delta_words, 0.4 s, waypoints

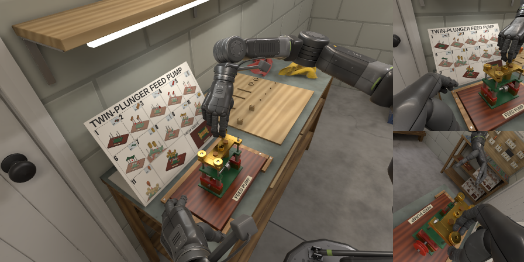R 44 443 513, 0 100 0, -39 0 -92, 28, tips 15 25 124, 23 68 125, 6 68 126, -10 40 66, -21 39 60. L -27 458 242, 29 79 54, 73 18 -66, 96, tips 15 12 123, 21 -106 124, 4 -106 125, -13 -107 122, -28 -104 102. Base. Camera 610, -5 65 75, 100 8 0

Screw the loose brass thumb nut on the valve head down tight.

R left 1 near 2 ccw 32 close 1t500501499i500499500m500500500r500500500l500500500 L near 1 tipaway 0 B500500500
